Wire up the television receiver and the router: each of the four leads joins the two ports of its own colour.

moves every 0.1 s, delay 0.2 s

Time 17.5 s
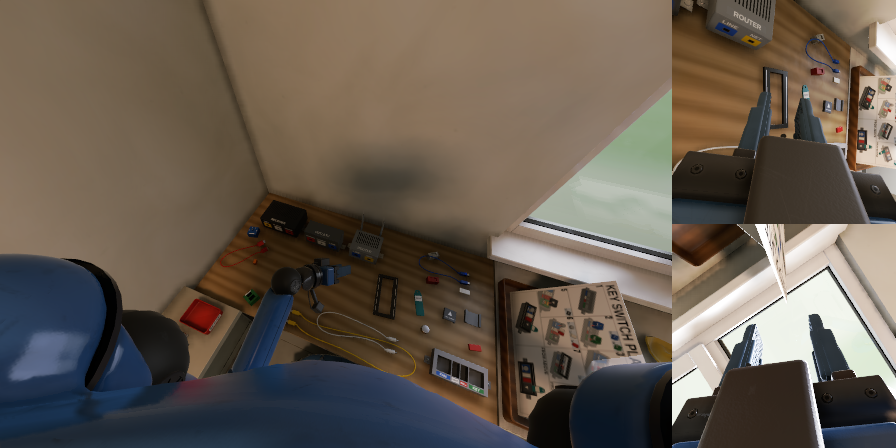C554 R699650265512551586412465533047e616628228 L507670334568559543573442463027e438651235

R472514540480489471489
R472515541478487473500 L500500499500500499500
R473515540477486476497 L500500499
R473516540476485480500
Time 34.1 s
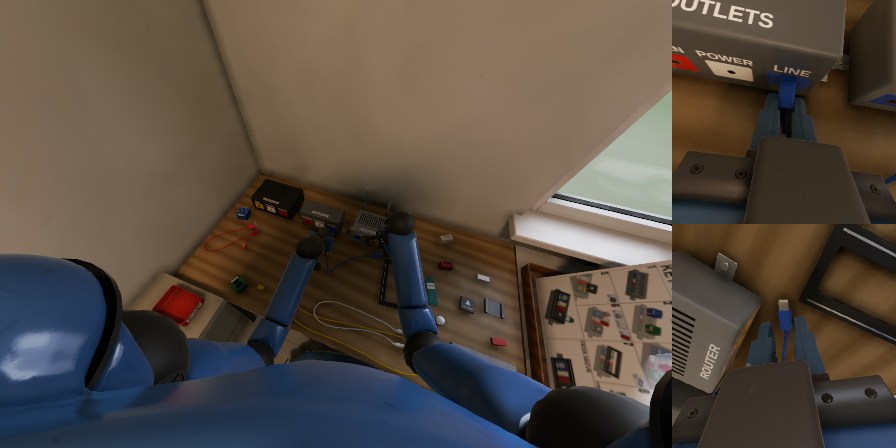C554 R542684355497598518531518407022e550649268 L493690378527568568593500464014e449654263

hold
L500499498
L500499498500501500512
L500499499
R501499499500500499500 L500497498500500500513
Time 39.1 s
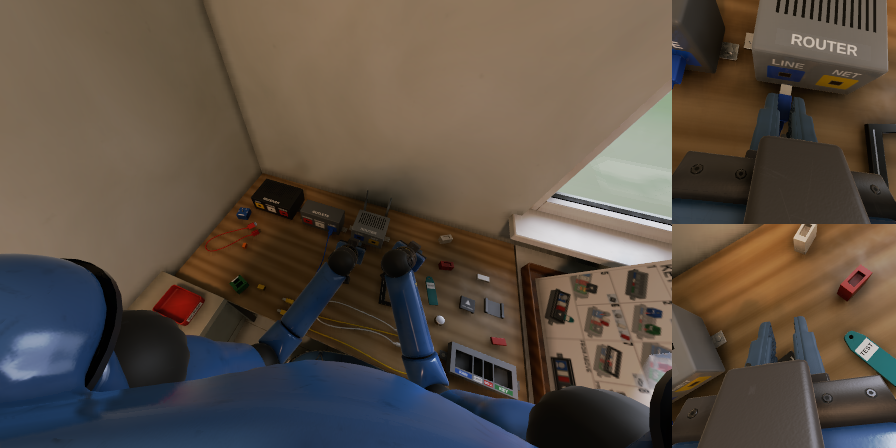C554 R569673350552567553572500430022e552654243 L519686365527569567593500462014e452654263

hold
hold
L501500503499500500500
L502500506498500501500
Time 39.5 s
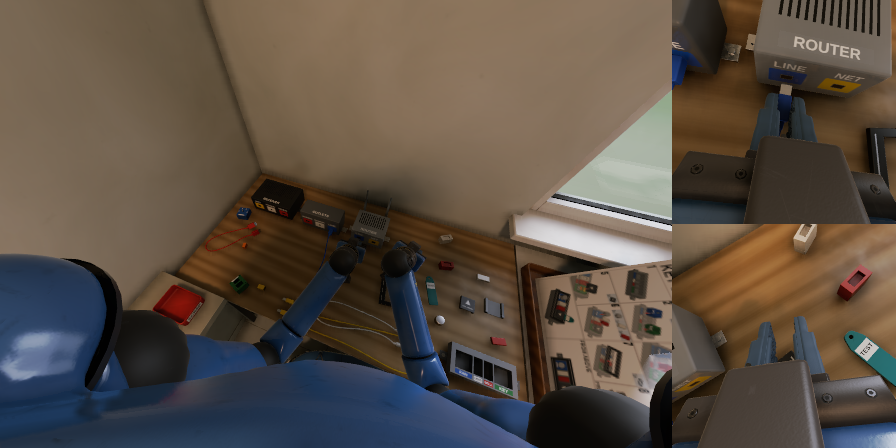C554 R569673350552567553572500430022e553654243 L519686365527569567593500463014e453653264

L502500506
L502500505
L502500505
L502499505
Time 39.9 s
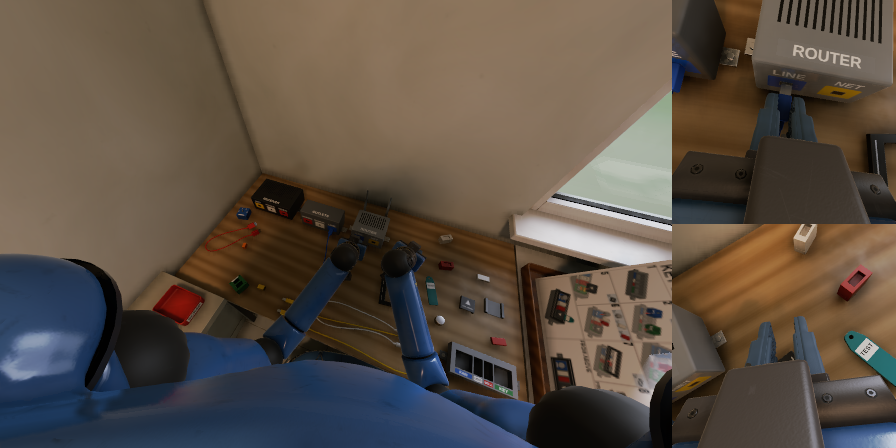C554 R569673350552567553572500430022e552654243 L520687367526570566593500463014e455653266

L502499504
hold
hold
L503499506
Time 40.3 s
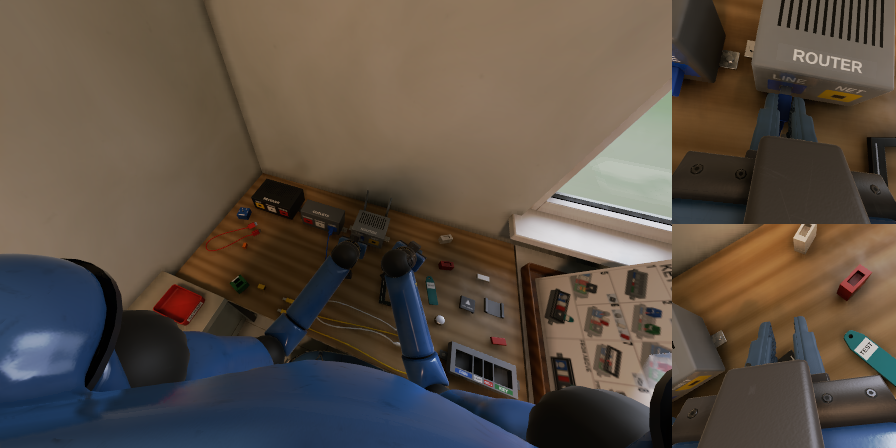C554 R569673350552567553572500430022e553654243 L520687369526571566593500463014e456653268

L504499510
L505499511
L505500513
L505500513
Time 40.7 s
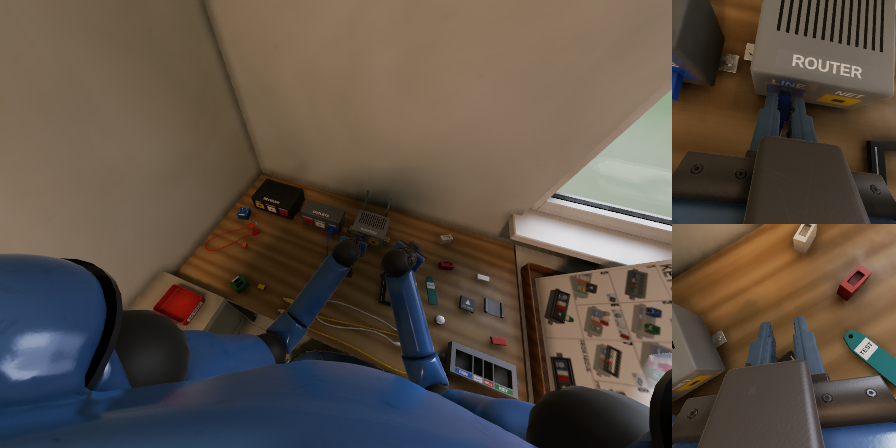C554 R569673350552567553572500430022e553654243 L521687370526571565593500463014e457653269

hold
hold
L502500504
L500500499
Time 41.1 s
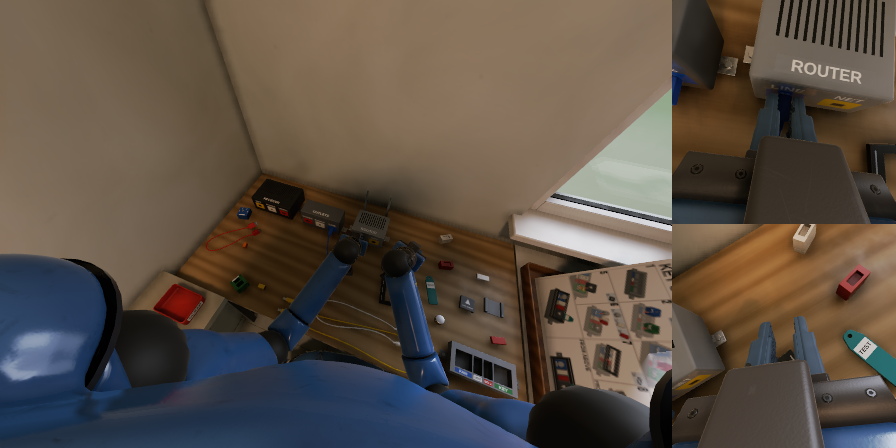C554 R569673351552567553572500430022e553654244 L521687372525572565593500463014e458652271

L499500498
hold
hold
hold
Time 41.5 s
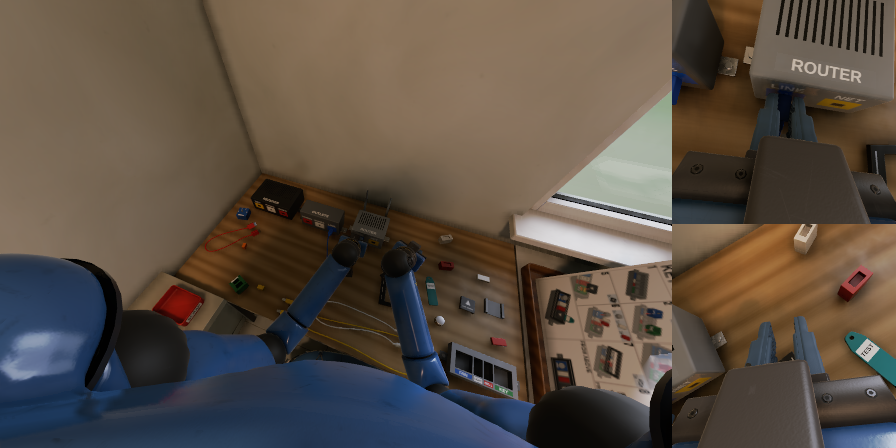C554 R569673350552567553572500430022e552654242 L520687370526571566593500463014e456653268

hold
L500499499500500500512
L500499500
hold
R498499500501499500503
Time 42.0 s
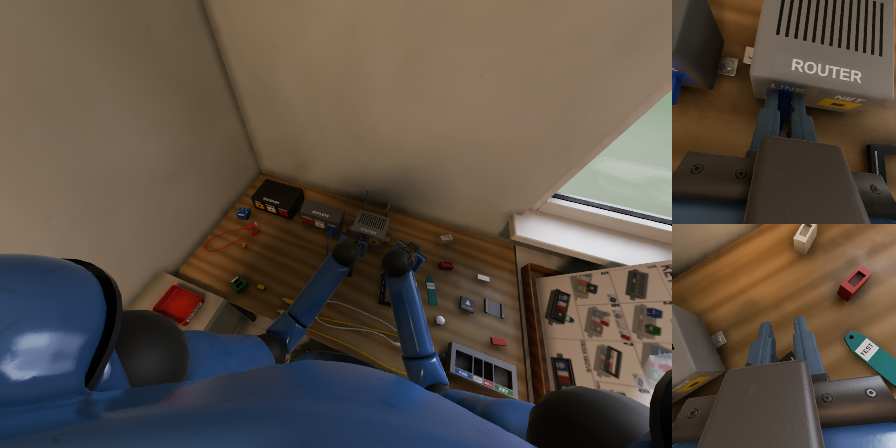C554 R569673350552567553572500430022e552654243 L521687370526570566593500463014e456653268

R489498500504498504500
R478497500507496508506 L500499499
R467495501510494512500 L497491494
R458494502513492516509 L494483489499502501500
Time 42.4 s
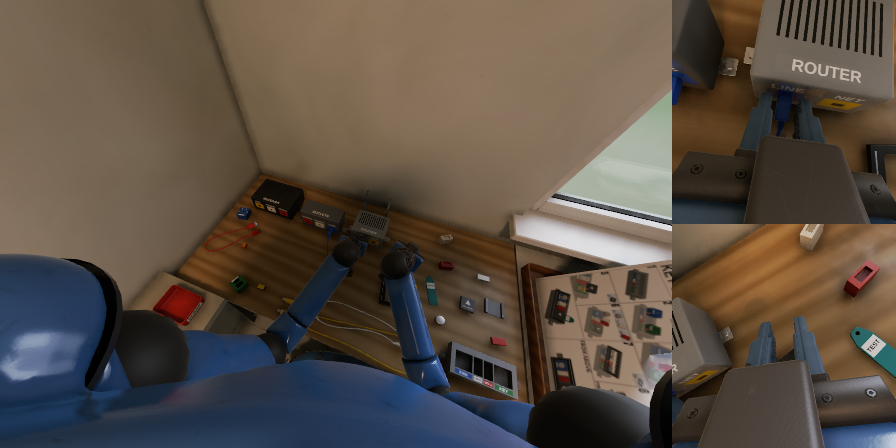C554 R565673350548567557573506432022e553654242 L521686370526570566593500463026e456653269

R452493501515491519500 L488480489495508503500
R449493501515490520500 L483481493491514504500
R453494502513490520500 L482488500489518506500
R459495503511491518500 L484496505489520507500
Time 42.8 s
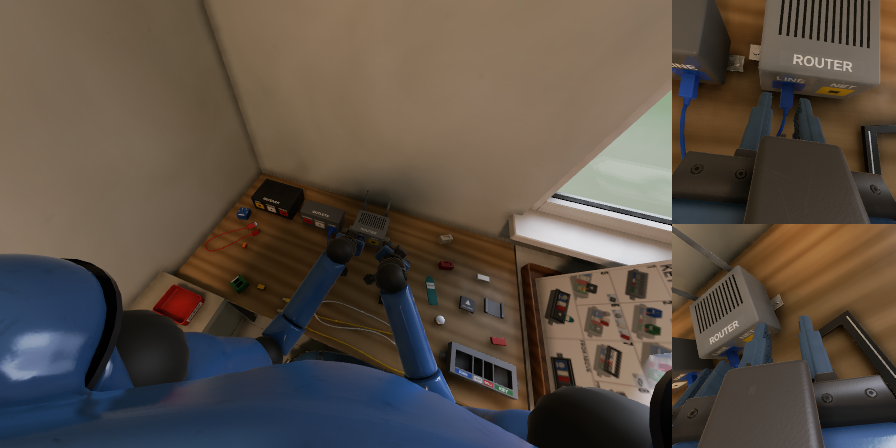C554 R543670351520561577575541448031e555654233 L515678366530576558588501453026e455653268

R468496503508493514500 L487500507490517507500
R476497502506495510500 L490501506493513506500
R488498500503497506500 L494500503496507503500
R496499499501499502500
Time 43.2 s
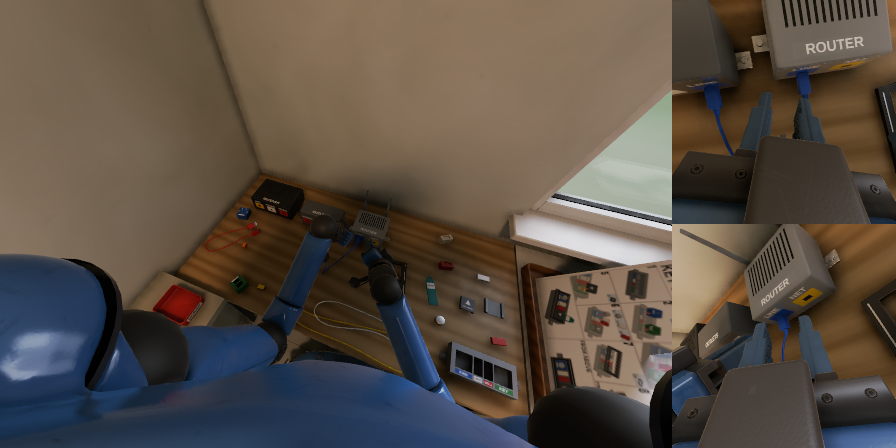C554 R530668352500553585569561461031e557653229 L510677368535585539574501433026e456651275

hold
L500500499500500500500
L500500500
B500501501
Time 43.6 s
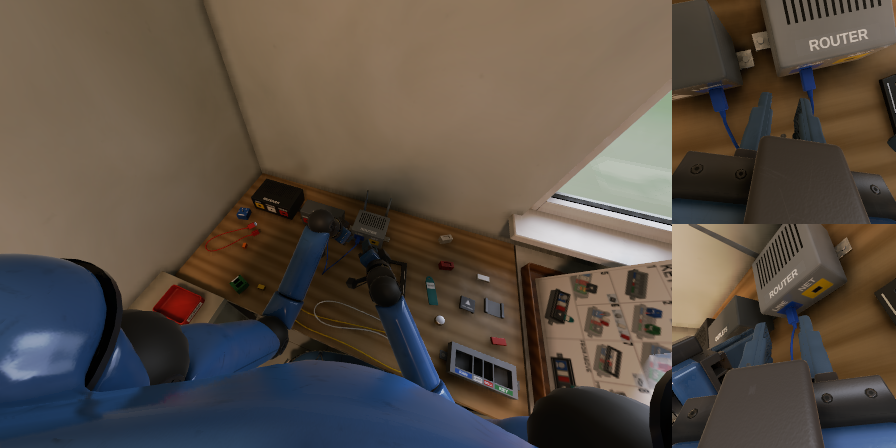C554 R528667352498551586567564463031e557653229 L509678369535587536572500430026e457651278

B502508510
B506521527
B509535545
B511545555
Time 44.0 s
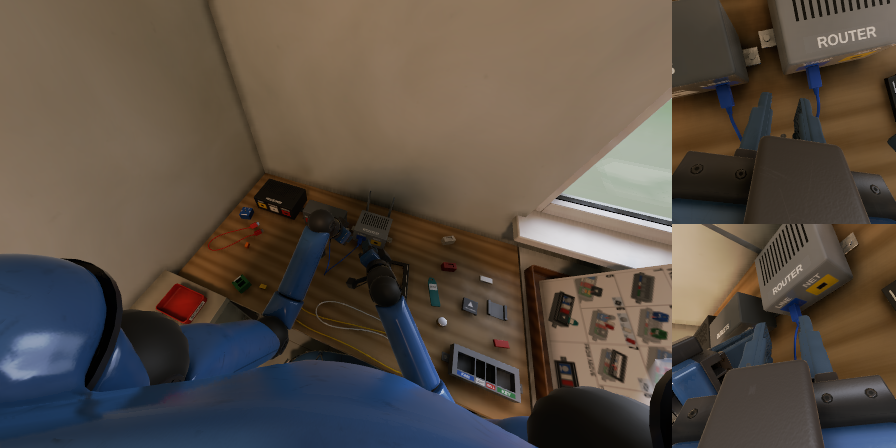C554 R527667352497551586567565464031e556653228 L508677369534587536572501430026e457651279

B512548559
B511544554
B508533543
B504519526
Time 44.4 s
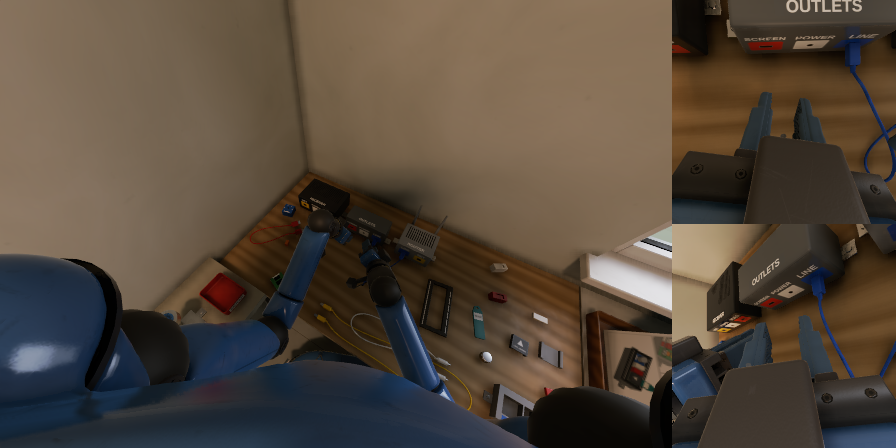C554 R528668351498552586568564463031e561653225 L510678368535587535572500430026e462651276

hold
hold
hold
hold
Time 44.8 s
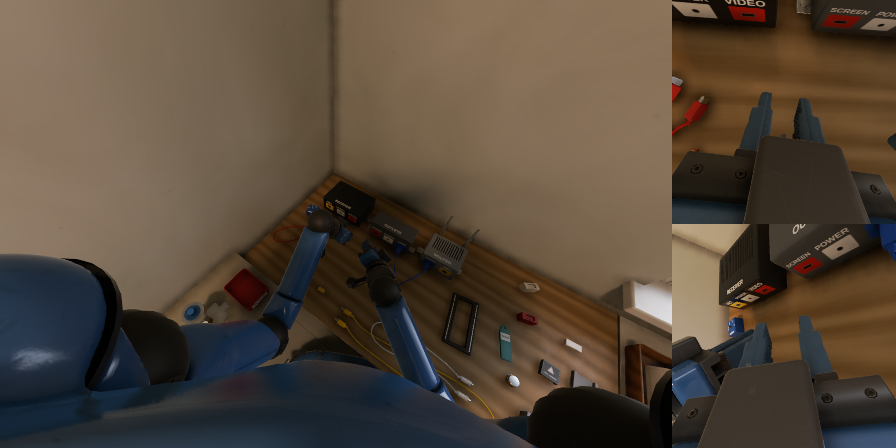C554 R528667352498551586568564463031e558653229 L509678369535586536572500430026e458651278

hold
hold
hold
L502499499
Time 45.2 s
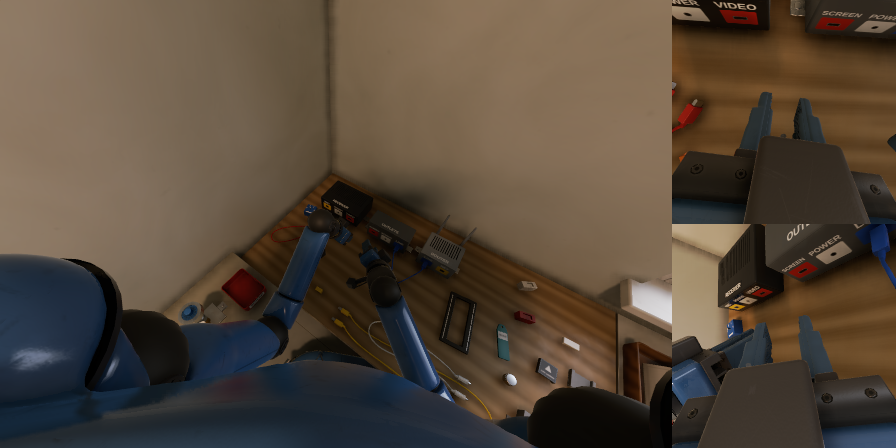C554 R528668352498552586567564463031e558653228 L509678368535587536572500430026e457651278

hold
hold
L491502506496505504500
L481504512493510508500
